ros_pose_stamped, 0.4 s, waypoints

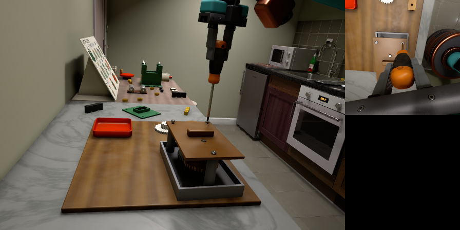R 680 -120 291, 1 -1 -100, -87 -50 0, 33. Camera 775 509 334, 0 -95 -32, -100 -4 9
pose: {position: {x: 0.6803, y: -0.1195, z: 0.2906}, orientation: {x: 0.866, y: -0.499, z: 0.007, w: 0.002}}
gripper: {position: 0.0331}

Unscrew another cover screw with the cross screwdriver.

pose: {position: {x: 0.6801, y: -0.1194, z: 0.2989}, orientation: {x: 0.776, y: -0.631, z: 0.005, w: 0.008}}
gripper: {position: 0.0237}
